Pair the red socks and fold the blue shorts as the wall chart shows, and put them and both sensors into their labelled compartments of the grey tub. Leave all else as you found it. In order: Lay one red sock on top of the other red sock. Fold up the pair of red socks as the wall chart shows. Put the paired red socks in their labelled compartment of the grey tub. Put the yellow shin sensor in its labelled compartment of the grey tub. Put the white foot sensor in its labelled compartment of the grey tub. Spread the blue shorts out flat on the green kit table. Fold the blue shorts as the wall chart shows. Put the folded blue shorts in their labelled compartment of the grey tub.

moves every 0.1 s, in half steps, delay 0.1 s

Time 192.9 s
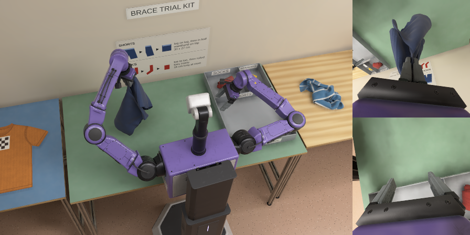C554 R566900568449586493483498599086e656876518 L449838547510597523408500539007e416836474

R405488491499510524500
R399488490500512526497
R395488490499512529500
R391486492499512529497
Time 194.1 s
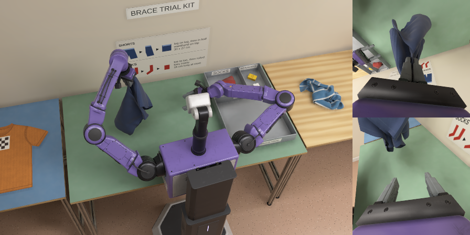C554 R515894564417556505504497600070e641855534 L449838547511597524408500539007e416836474

R404486489501510528500
R408486492500510526500
R415488492500508523500
R422488492499508522496
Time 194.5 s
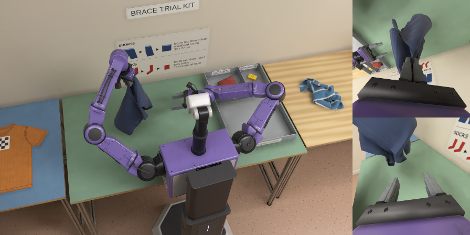C554 R499892562410544509509498600065e629845541 L449838547510597524408500539007e416836474

R433488495500508519500
R441490497501508516500
R454492498501506513500
R464494499502504511500
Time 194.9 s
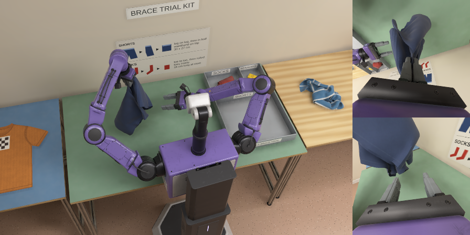C554 R488891561407534513514500599061e612830539 L449838547511597524408500539007e416836474

R478496499
R488498500
hold
hold
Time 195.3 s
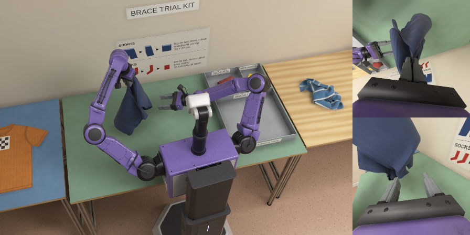C554 R484890561406531514515499599061e605827538 L449838547511597524408500539007e416836474

hold
hold
hold
hold
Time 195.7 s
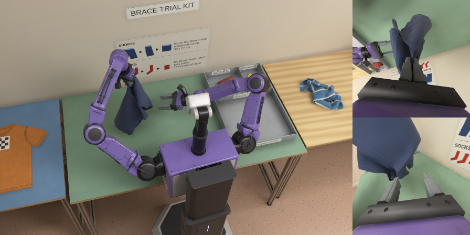C554 R484890561406531514515499599061e604827539 L449838547511597524408500539007e416836474

hold
hold
hold
hold
hold
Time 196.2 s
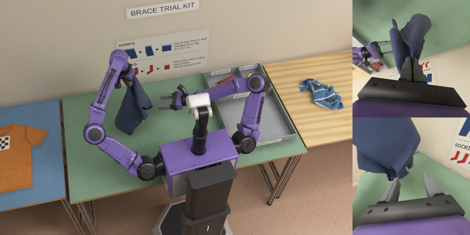C554 R484890561406531514515499599061e604827539 L449838547511597524408501539007e416836474

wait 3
R500504500500500504500
R498510501499496510497
R497516502500494514500
R495518503499492517500
R494520506500490519500
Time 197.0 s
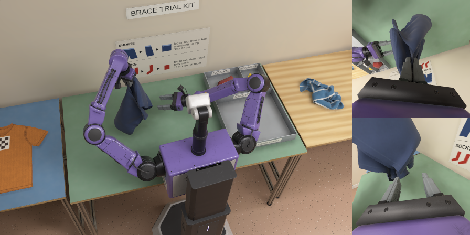C554 R484892561405527513513500599058e605830541 L449838547511597524408500539007e416836474

R493522504501490521497
R493524507502490522500
R493526507502490522500
R491526508500490523500
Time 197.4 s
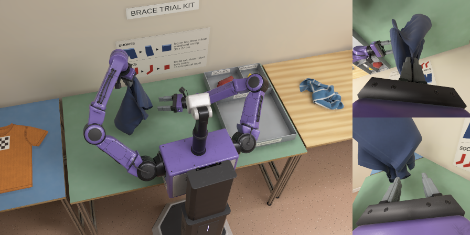C554 R483895562402517508508501600055e606839549 L449838547511597524408500539007e416836474

R491526508500488523497
R490524506500490523500
R491522508501490521500
R490518506502492518500
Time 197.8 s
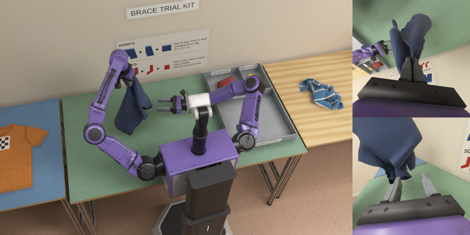C554 R481899564400504502502501600052e605850555 L449838547511597524408500539007e416836474

R490516506502492515500
R488512507500494512500
R488508507500496507497
R483504506
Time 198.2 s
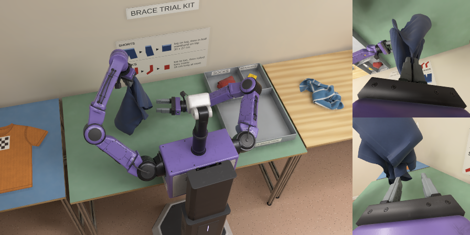C554 R479902565400495497497500600052e602857558 L449838547511597524408500539007e416836474

R476500503
R466500502
R459498502
R452498499
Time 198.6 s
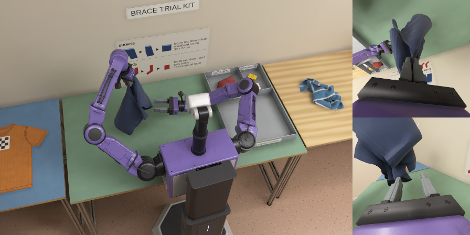C554 R476903566400493496496501600049e599858559 L449838547511597524408500539007e416836474

R448496497
R447498495e453504504
R449496494e454504502
R457498496e461502501
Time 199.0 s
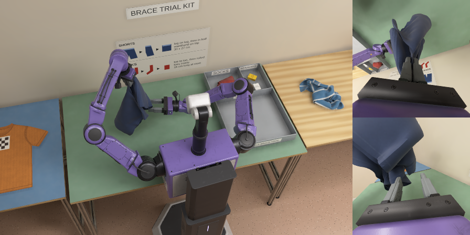C554 R467902566400493496496501600049e592860560 L449838547511597524408500539007e416836474

R466498498
R477498498
hold
hold
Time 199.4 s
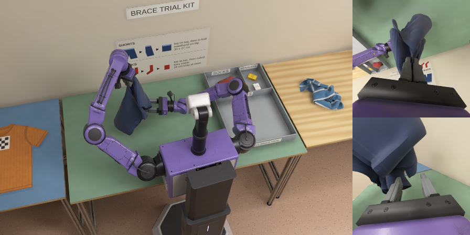C554 R461902565400493496496501600049e586860560 L449838547511597524408500539007e416836474

hold
hold
hold
hold
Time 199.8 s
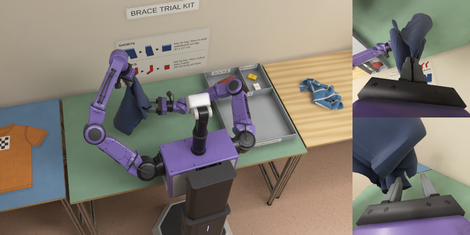C554 R461902565400493497496501600049e586860560 L449838547511597524408500539007e416836474

hold
hold
hold
hold
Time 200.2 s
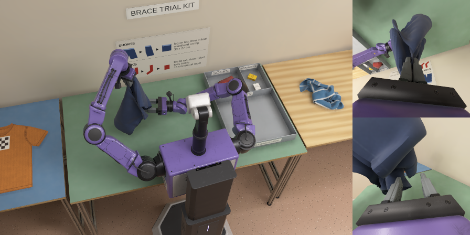C554 R461902565400493497497501600049e586860560 L449838547511597524408500539007e416836474

hold
hold
hold
hold
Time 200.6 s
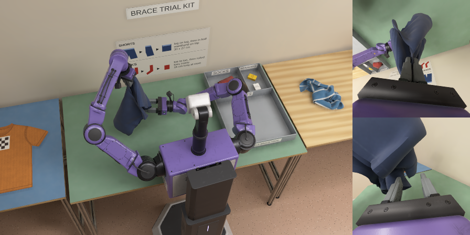C554 R461902565400493497497501600049e586860560 L449838547511597524408501539007e416836474

hold
hold
hold
hold
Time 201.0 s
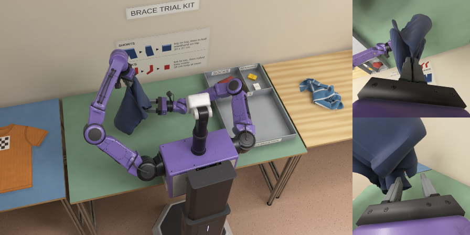C554 R461902565400493497497501600049e586860560 L449838547511597524408500539007e416836474

hold
hold
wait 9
R496500500
R488500500
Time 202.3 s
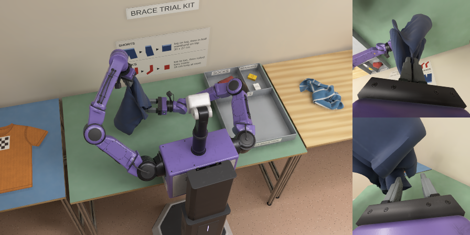C554 R461902565400493497497501600049e586860560 L449838547511597524408500539007e416836474

R478500499
R471498499
R464498499
R462498500
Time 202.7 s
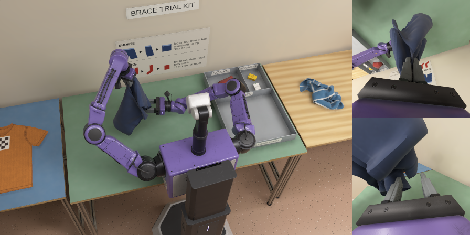C554 R457902565400493496496500600049e583861560 L449838547511597524408500539007e416836474

R458498498
R458498500
R457498499
R460498499
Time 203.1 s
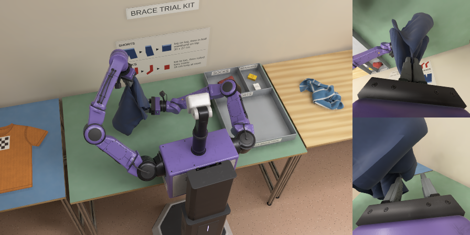C554 R450902565400493496496501600049e578862560 L449838547511597524408500539007e416836474

R461498498
R466498498
R471498499
R478498499e478502495
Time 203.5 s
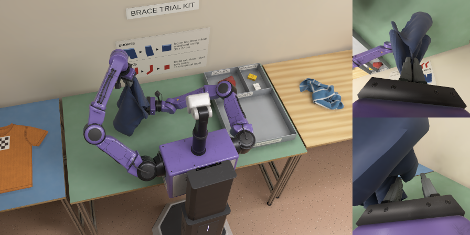C554 R444902565400493496496501600049e572864559 L449838547511597524408500539007e416836474

Re485496495
R494500499
hold
hold
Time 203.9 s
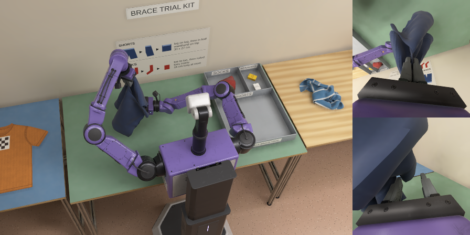C554 R442902565400493496496501600049e569864558 L449838547511597524408500539007e416836474

hold
hold
hold
hold
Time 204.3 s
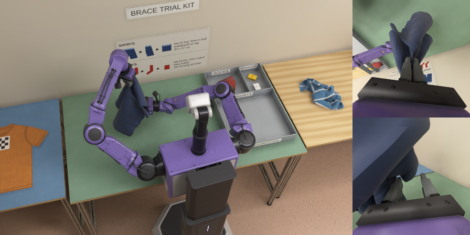C554 R442902565400493497497501600049e569864558 L449838547511597524408500539007e416836474

hold
hold
hold
hold
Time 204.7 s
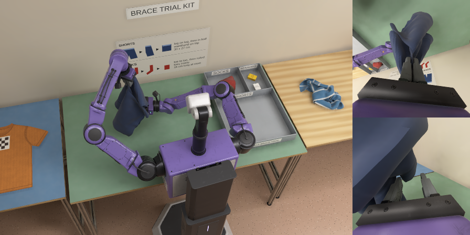C554 R442902565400493497496501600049e569864558 L449838547511597524408500539007e416836474

hold
hold
hold
hold
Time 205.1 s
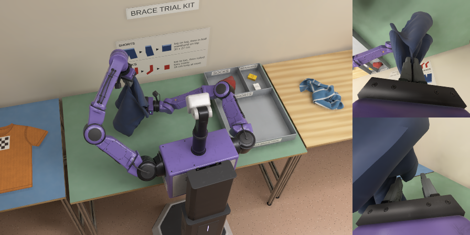C554 R442902565400493497497501600049e569864558 L449838547511597524408500539007e416836474

hold
R498500504
R494500506
R485500507
R479500504
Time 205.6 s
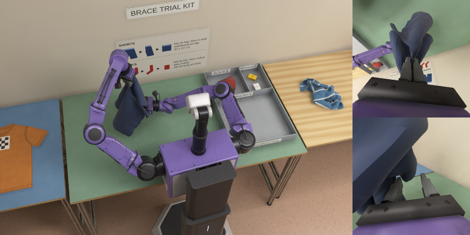C554 R441902566400493497497501600049e569864558 L449838547511597524408500539007e416836474

R469500500
R467498500
R466498498
R471498499
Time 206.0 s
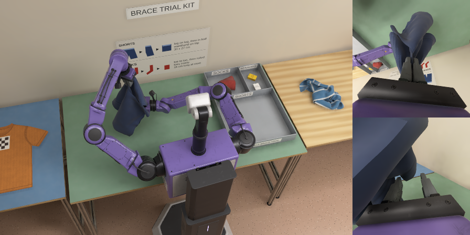C554 R436902566400493496496501600049e565865557 L449838547511597524408500539007e416836474

R480498498
hold
hold
hold
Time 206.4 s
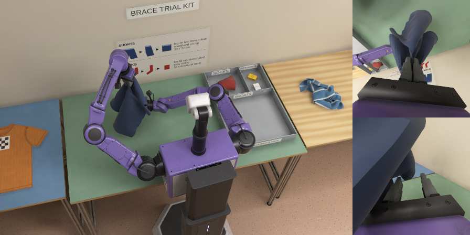C554 R433901566400493496496501600049e562866556 L449838547511597524408500539007e416836474

hold
hold
hold
hold
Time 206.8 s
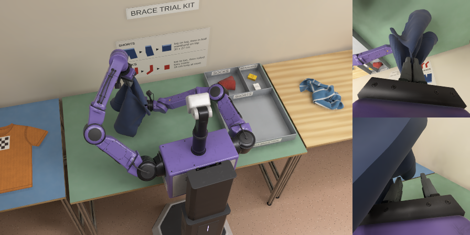C554 R433901566400493497497501600049e562866556 L449838547511597524408500539007e416836474

hold
hold
R502504496
R504506491501500502503
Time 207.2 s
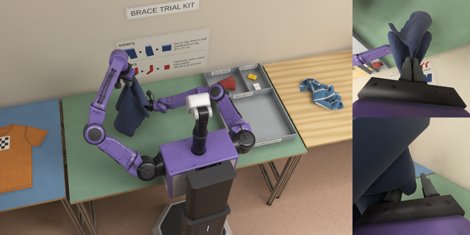C554 R433901566400493497497501600049e562866556 L449838547511597524408501539007e416836474

R506510487
R508510486
R513508490
R515506493
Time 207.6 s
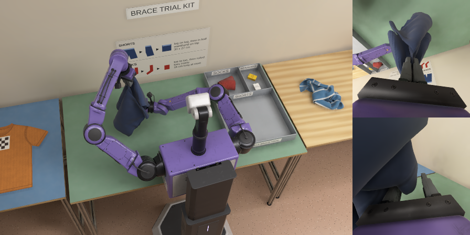C554 R434903564400492497496500600052e562867557 L449838547511597524408501539007e416836474

R522504498
R526502500
R529502501
R524502501
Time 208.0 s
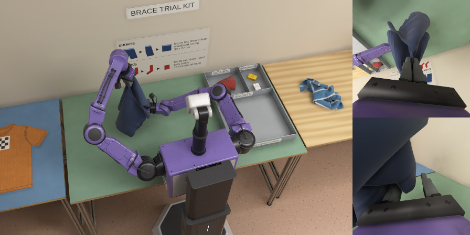C554 R437904563400493497497500600052e565867558 L449838547511597524408501539007e416836474

R517500501
hold
hold
hold
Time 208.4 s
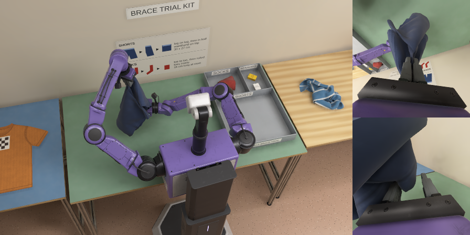C554 R440904564400492497497500600052e568867558 L449838547511597524408501539007e416836474

hold
hold
hold
hold
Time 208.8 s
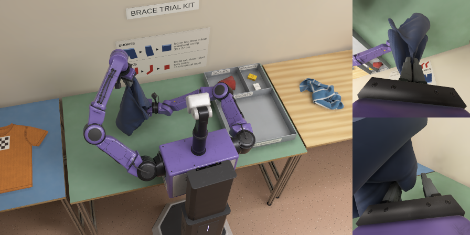C554 R440904564400492497497500600052e568867559 L449838547511597524408501539007e416836474

hold
hold
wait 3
R500500496500500500490
R499500491500500500476
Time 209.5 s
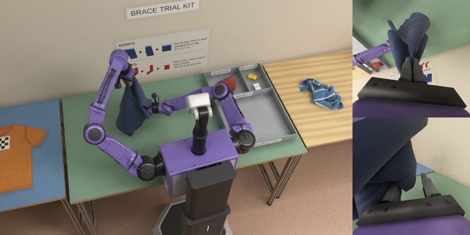C554 R440904564400492497496500600052e568867558 L449838547511597524408501539007e416836474

R497498488
R499498487500500500460
R497498488500500500460
R498498489500500500490
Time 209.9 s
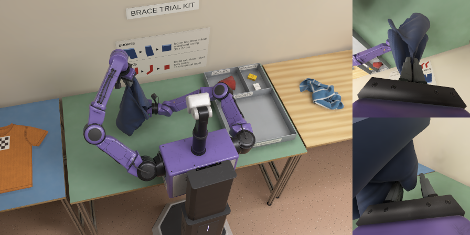C554 R440904562400493497496500600028e568867558 L449838547511597524408501539007e416836474

R499498494500500500494
R501498497500500500492
R502498499500500500492
Re496492498
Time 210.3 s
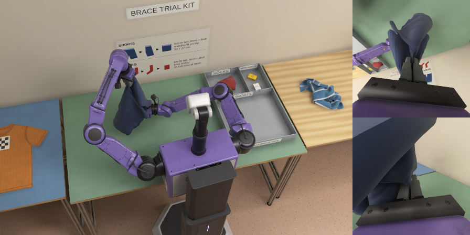C554 R439904561400493496496500600008e567867558 L449838547511597524408501539007e416836474

hold
R500500500
hold
hold
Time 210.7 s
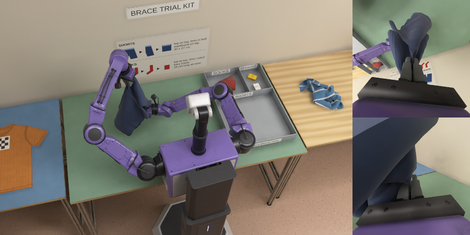C554 R439903561400493496496500600008e567866558 L449838547511597524408500539007e416836474

hold
hold
hold
hold
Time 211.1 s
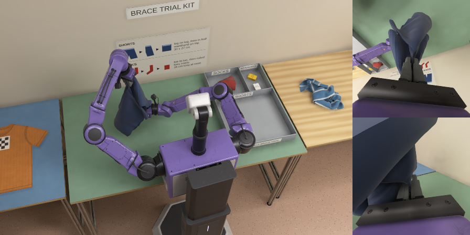C554 R439904561400493496496500600008e567866558 L449838547511597524408501539007e416836474

hold
hold
hold
hold
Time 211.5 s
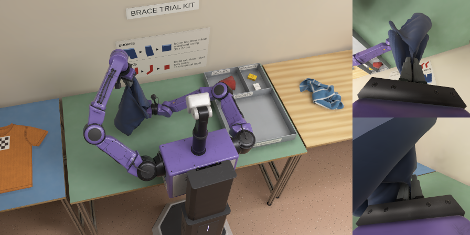C554 R439904561400493496496500600008e567866558 L449838547511597524408501539007e416836474

hold
R503498508501502497500
R507496522500506493500e514496503
R514492541500510486500e526488505
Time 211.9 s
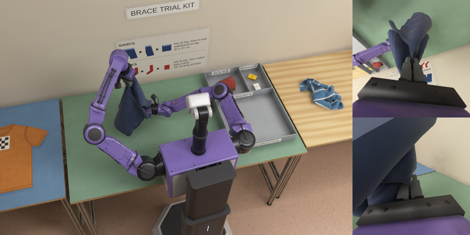C554 R439904561400493497497500600008e567866558 L449838547511597524408501539007e416836474

R522486555499514479500e538484507
R531482561499514475500e549478507
R539480563498514471500e557482509
R547476560499512468500e565488509
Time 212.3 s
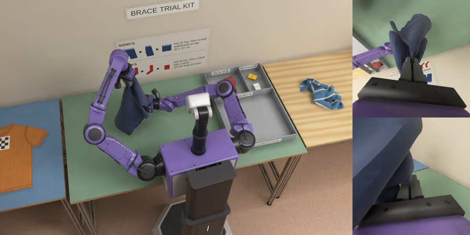C554 R443902570400505504504501600008e572863559 L449838547511597524408501539007e416836474

R554472553498508466500e572494509
R566468546497504462500
R582460536498500454500e577464495
R598452521496494448500e576438481
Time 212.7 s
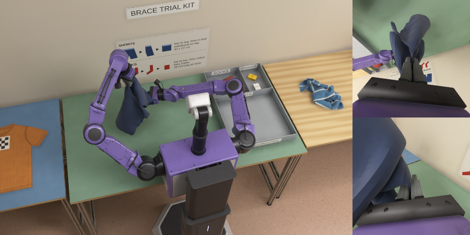C554 R452897579403524508509500600008e583862560 L449838547511597524408501539007e416836474

R612444501497488446500e574420471
R617438479497482446500e570416461
R620434463498478447500e565420457
R619434449499474449500e560428453
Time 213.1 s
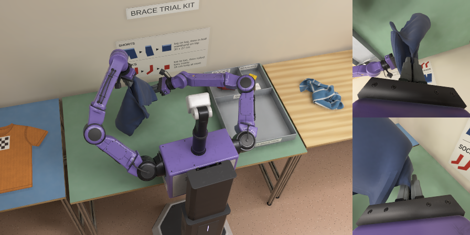C554 R469888580414551503503500600008e596851557 L449838547511597524408501539007e416836474

R618434440501472452500e555436452
R613436432502472458500e552444451
R605438430505472462500e548450452
R594444432504474469500e541458456
